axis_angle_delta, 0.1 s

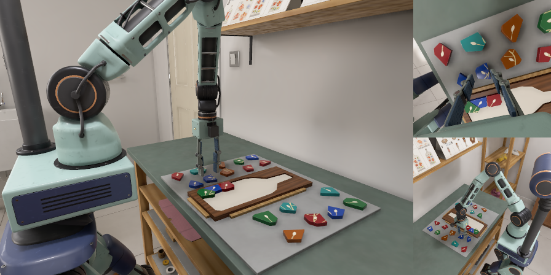R 413 148 58, 0 -1 -100, 100 -3 0, 48. Base. Camera -7 -606 419, 46 84 -27, 87 -49 -3

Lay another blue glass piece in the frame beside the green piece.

position: 0.1 0.1 -0.1; rotation: 0.62 -0.69 0.38 0.6
base: 0.0 0.0 0.0
